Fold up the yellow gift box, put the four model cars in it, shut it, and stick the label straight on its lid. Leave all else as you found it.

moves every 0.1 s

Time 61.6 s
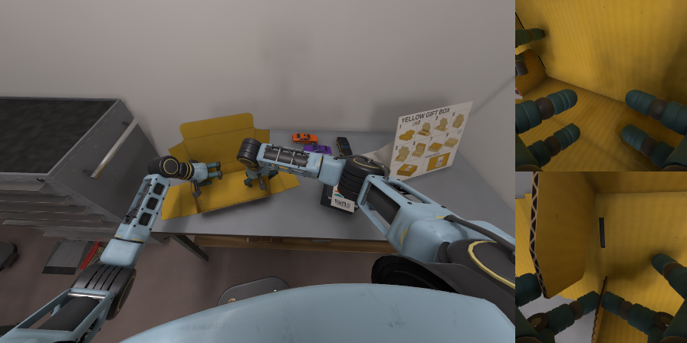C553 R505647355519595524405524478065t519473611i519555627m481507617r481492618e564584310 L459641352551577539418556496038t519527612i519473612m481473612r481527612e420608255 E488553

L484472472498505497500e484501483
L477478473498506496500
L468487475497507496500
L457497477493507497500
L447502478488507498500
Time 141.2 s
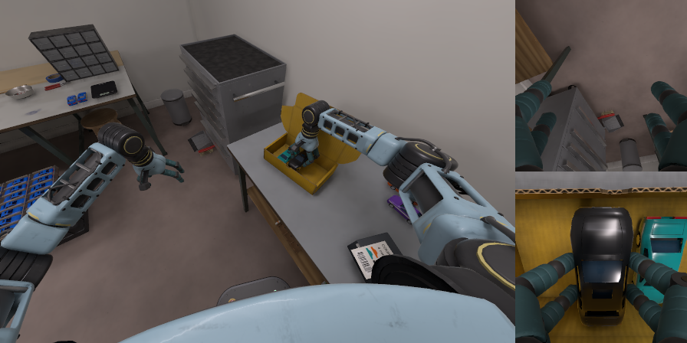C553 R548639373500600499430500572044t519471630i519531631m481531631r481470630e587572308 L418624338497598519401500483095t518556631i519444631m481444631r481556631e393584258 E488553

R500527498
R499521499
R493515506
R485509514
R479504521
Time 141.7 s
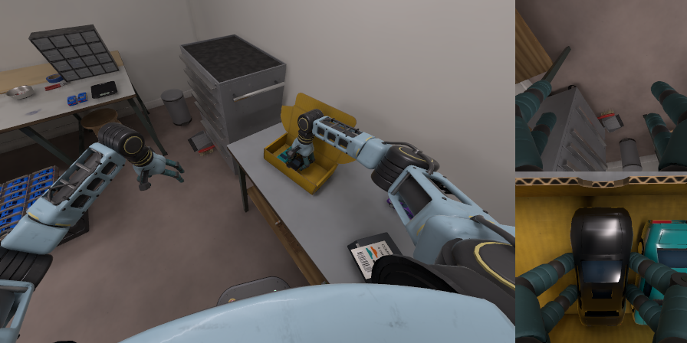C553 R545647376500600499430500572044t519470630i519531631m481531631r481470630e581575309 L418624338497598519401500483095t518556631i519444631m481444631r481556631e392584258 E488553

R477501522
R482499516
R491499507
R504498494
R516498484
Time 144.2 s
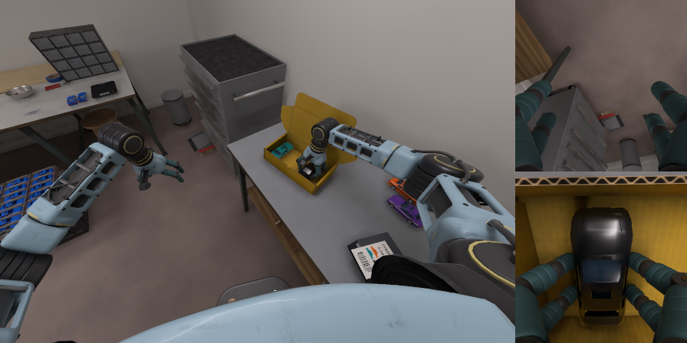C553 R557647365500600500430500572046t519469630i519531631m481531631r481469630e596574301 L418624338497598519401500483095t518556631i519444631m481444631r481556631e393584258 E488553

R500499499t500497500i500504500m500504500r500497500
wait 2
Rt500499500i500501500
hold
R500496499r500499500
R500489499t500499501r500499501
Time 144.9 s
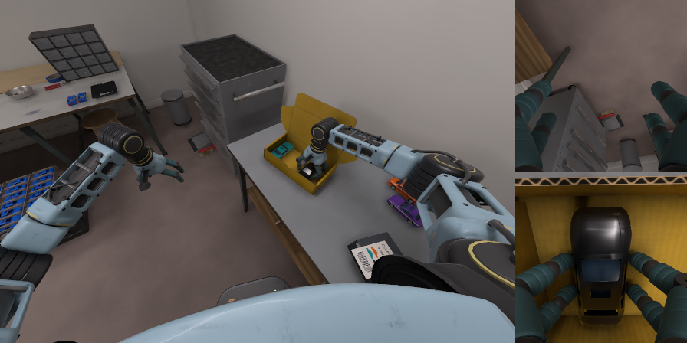C553 R557647365500600500430500572053t519466630i519535631m481535631r481466630e596574301 L418624338497598519401500483095t518556631i519444631m481444631r481556631e393584258 E488553

R500479499
R500468499
R500461499
R500457499
R509462489500495499500
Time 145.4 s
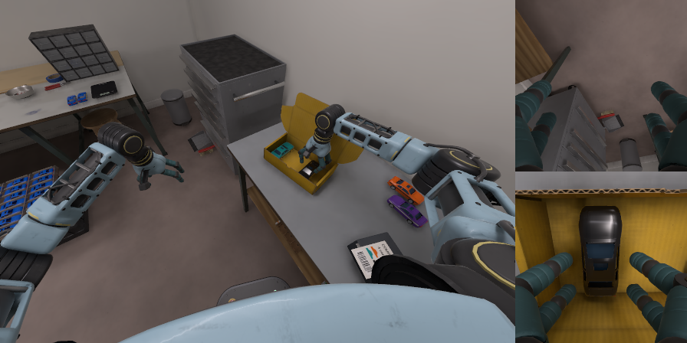C553 R557634365500600501430500572054t519465631i519535631m481535631r481465631e599570301 L418624338497598519401500483095t518556631i519444631m481444631r481556631e393584258 E488553

R526473471501487498500
R541484454502478497500
R551490444503473497500
R555493440502471497500
R556494440502471497500
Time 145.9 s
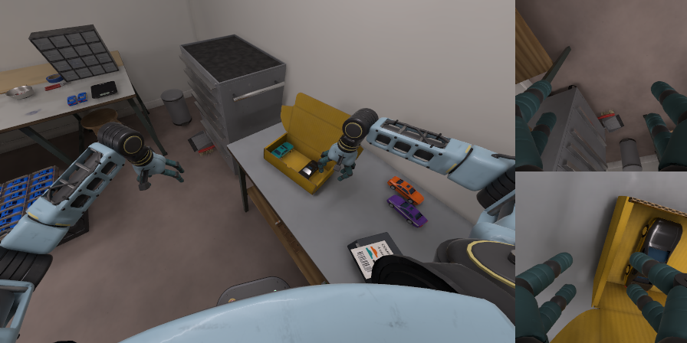C553 R573627347503600505412500547054t519465631i519535631m481535631r481465631e615562286 L418623339497598519401500483095t518556631i519444631m481444631r481556631e392584258 E488553

R558496443502470496500
R561497447502470496500
R566499454502470496500
R571501461502470496500e509460443
R574503468502470496500
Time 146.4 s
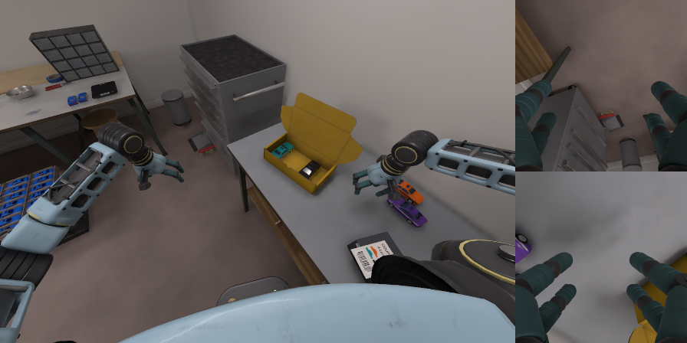C553 R599627329505599511400504507054t519465631i519535631m481535631r481465631e625543261 L418624339497598519401500483095t518556631i519444631m481444631r481556631e392584258 E488553

R576504472503471497500
R577505474503471497500
R577505475503471496500
R577505475504470495500
R577504475504470495500
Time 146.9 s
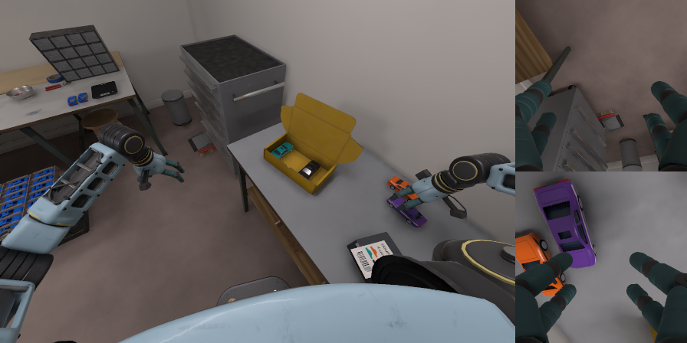C553 R630630319503599517406508467054t519465631i519535631m481535631r481465631e624535246 L418624339497598519401500483095t518556631i519444631m481444631r481556631e392584258 E488553

R565503479503475496500
R542502486
hold
hold
hold
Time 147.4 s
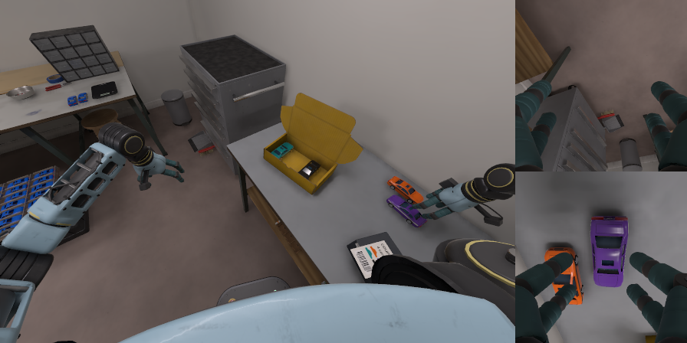C553 R644631315502598519413511451054t519465631i519535631m481535631r481465631e624535243 L418624339497598519401500483095t518556631i519444631m481444631r481556631e392584258 E488553

hold
R496509502t500495500i500505501m500505501r500495500
R493520505500501500500
R492528508i500504500m500504500
R492530508
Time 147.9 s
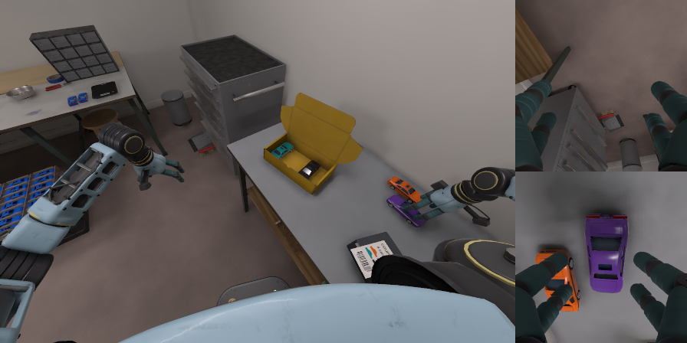C553 R642637317502598519413511452063t519461631i519539631m481539631r481461631e625537246 L418624339497598519401500483095t518556631i519444631m481444631r481556631e392584259 E488553

R495528505
R497526502
R499522499
R499517499
R499511499
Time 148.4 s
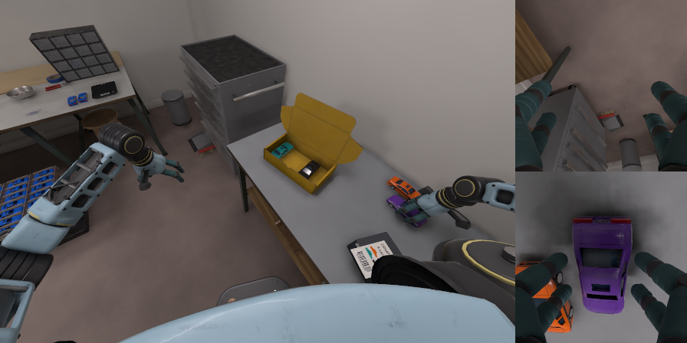C553 R641647318502598519413511452063t519460631i519540631m481540631r481461631e625541252 L418624339497598519401500483095t518556631i519444631m481444631r481556631e392584258 E488553

hold
hold
hold
hold
Rt500512500i500488500m500488500r500512500
hold
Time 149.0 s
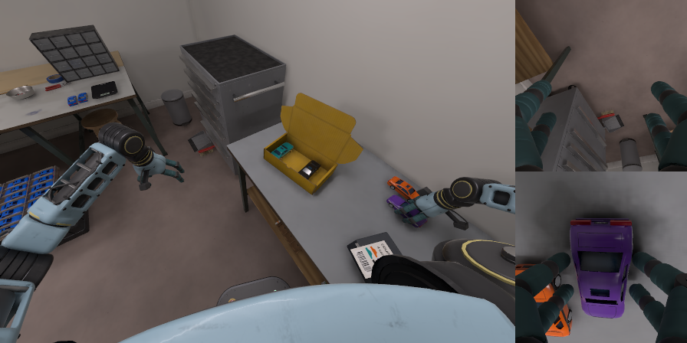C553 R641648318502598519413512452052t519466631i519535631m481535631r481465632e625542253 L418624339497598519401500483095t518556631i519444631m481444631r481556631e392584258 E488553

Rt500511500i500488500m500488500r500511500
Rt500504499i500492499m500492499r500507499
Rt500512496i500480495m500480495r500518495
Rt500521493i500468489m500469489r500530489
Ri500468489m500468489r500530489
hold
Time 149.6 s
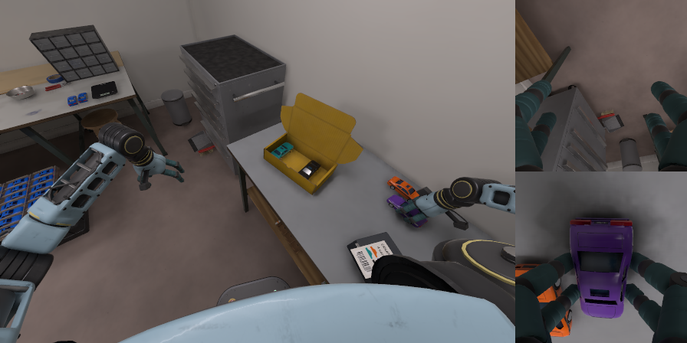C553 R641648318502598519413511452045t519470630i519531631m481531631r481471631e625542253 L418624339497598519401500483095t518556631i519444631m481444631r481556631e392584258 E488553

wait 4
R500495499
R500489499
R500478499
R499466498
R486462502501505500500e498488483
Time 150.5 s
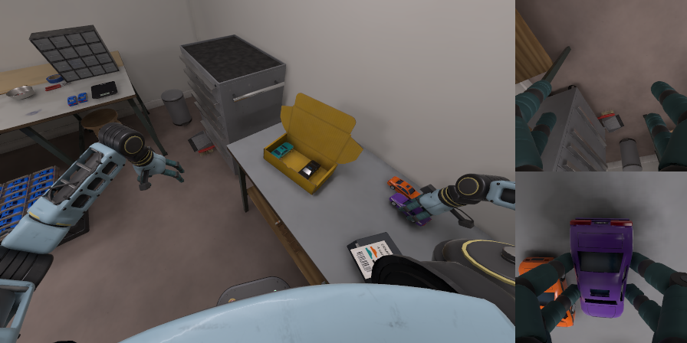C553 R641643318503598519413512452045t519470630i519531631m481531631r481471631e625539250 L418624339497598519401500483095t518556631i519444631m481444631r481556631e392584258 E488553

R461468507500512500500e498490489
R438476512500520500500
R425482516500524500500
R420484517500525500500
R419485517501526500500
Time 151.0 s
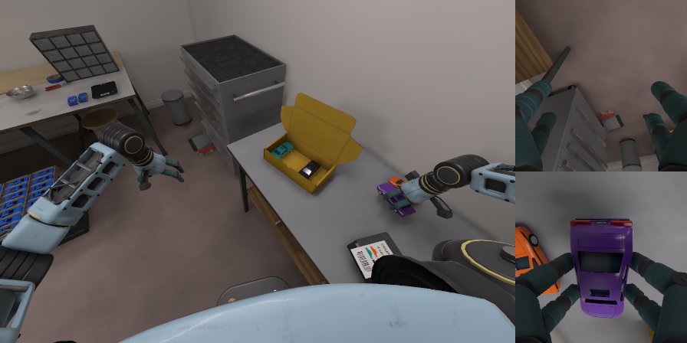C553 R620633323508598518404512475044t519470630i519531631m481531631r481471631e625537249 L418624339497598519401500483095t518556631i519444631m481444631r481556631e392584258 E488553

R419485517501526500500
R420485519501527500500
R422486525500527501500
R424489533500527501500
R429492542501527501500
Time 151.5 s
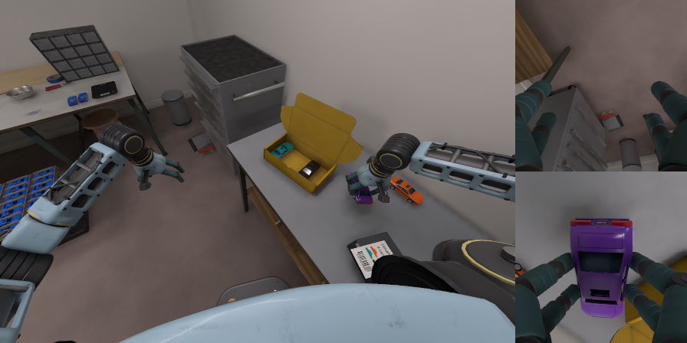C553 R588627332514598514401512511044t519470630i519531631m481531631r481472631e624548266 L418624339497598519401500483095t518556631i519444631m481444631r481556631e392584258 E488553

R434495550501526500500
R438497555501526500500e456544573
R440497558501526500500e446537571
R440498559501526500500e438528566
R441498559501526500500
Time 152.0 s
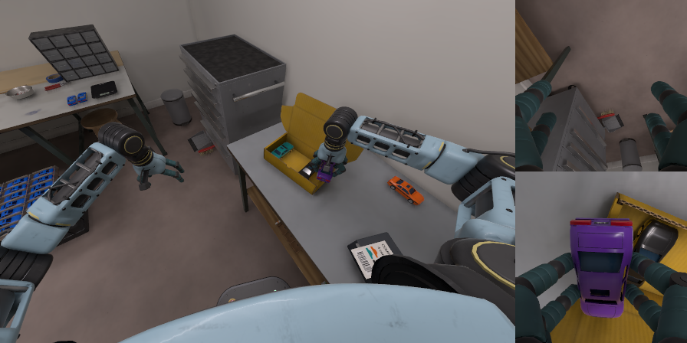C553 R564626354518598508412512546044t519470630i519531631m481531631r481472631e607565295 L418624339497598519401500483095t518556631i519444631m481444631r481556631e392584258 E488553

R441498559501526500500
R442499560501525500500
R451499549502521500500
R469499531502513500500
hold
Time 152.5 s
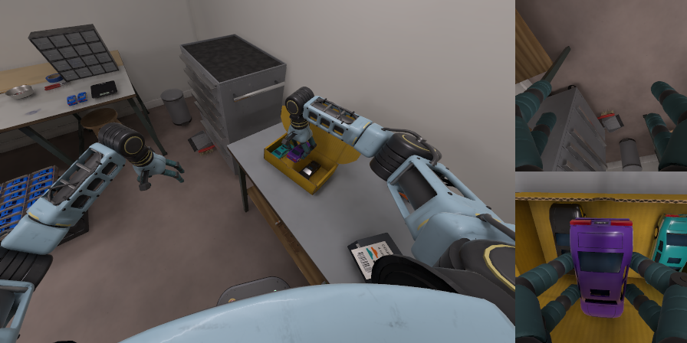C553 R543626375520598501431513571044t519470630i519531631m481531631r481472631e578569312 L419624338497598519401500483095t518556631i519444631m481444631r481556631e393584257 E488553

hold
hold
hold
R504510502501500500500
R507521505
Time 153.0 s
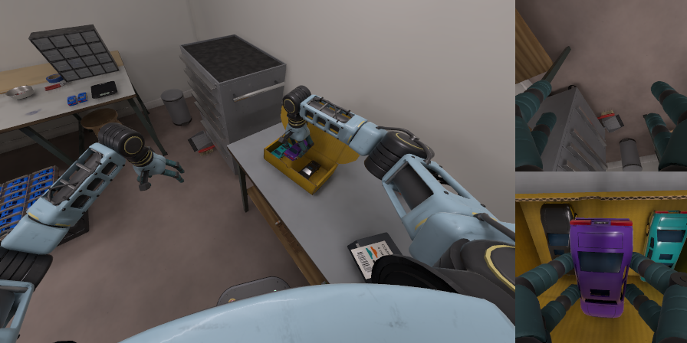C553 R542627376519598502432512572044t519470630i519531631m481531631r481472631e576569313 L418624338497598519401500483095t518556631i519444631m481444631r481556631e393584258 E488553

R507530505
R506534503t500519495i500468488m500468488r500528490
R503533501
R502532499
R500526499
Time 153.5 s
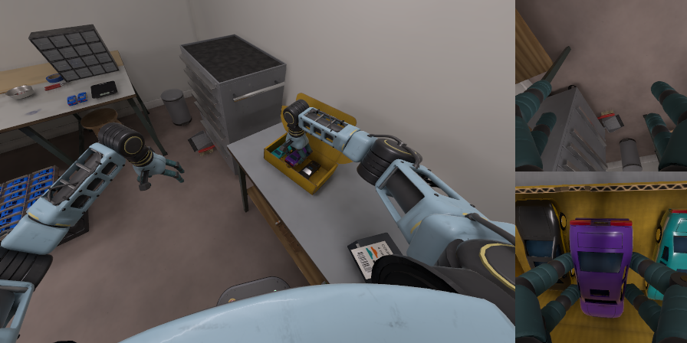C553 R544640378519598502432512573044t519470630i519531631m481531631r481471631e573574312 L418624338497598519401500483095t518556631i519444631m481444631r481556631e393584258 E488553

R501522497
R507515491
R514509484
R520504478
R522501477e531500491
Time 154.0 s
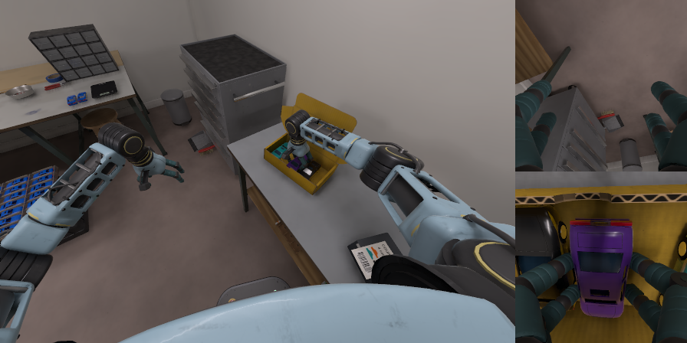C553 R547646375520598503432512573044t519470630i519531631m481531631r481471631e578577309 L419624338497598519401500483095t518556631i519444631m481444631r481556631e393584257 E488553

R517501482
R510501490
R503501496
hold
hold
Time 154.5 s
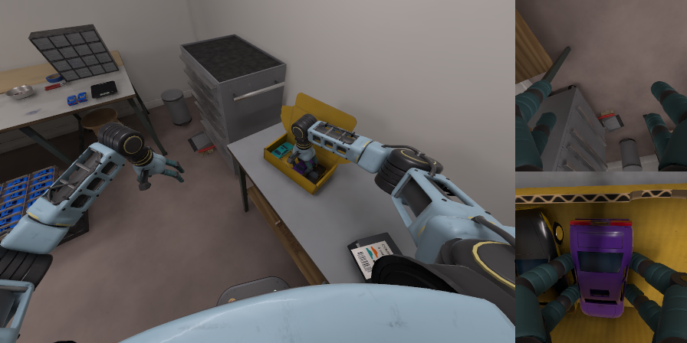C553 R551647371519598503432512573044t519470630i519531631m481531631r481471631e584576307 L418624338497598519401500483095t518556631i519444631m481444631r481556631e393584258 E488553

hold
Rt500514497i500475493m500475493r500522494
Rt500505499i500491498m500491498r500508498
Rt500499500i500501500m500501500r500499500
Rt500497500i500503500m500503500r500497500
Rt500497500i500503500m500503500r500497500
hold
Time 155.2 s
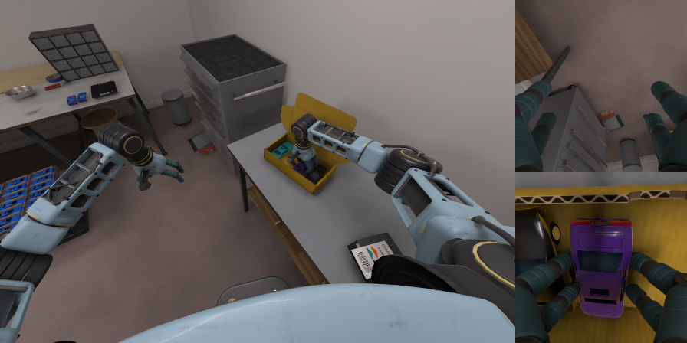C553 R551647371519598503432512573051t519467631i519534631m481534631r481468631e583576308 L418624338497598519401500483095t518556631i519444631m481444631r481556631e393584258 E488553

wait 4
R501499498499500500500
R501498498498501498500
R501496498495501495500
R501494498490502489500
R501493497485503485500
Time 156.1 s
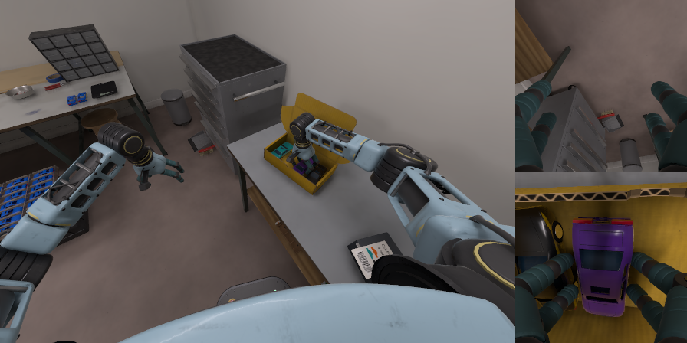C553 R552646370524597497434518573053t519466631i519535631m481535631r481468631e580576309 L418624338497598519401500483095t518556631i519444631m481444631r481556631e393584258 E488553

R503493494484504485500
R504493493488503488500r500498500
R502490495495501494500
R499486499503499502500
R495478505512497511500
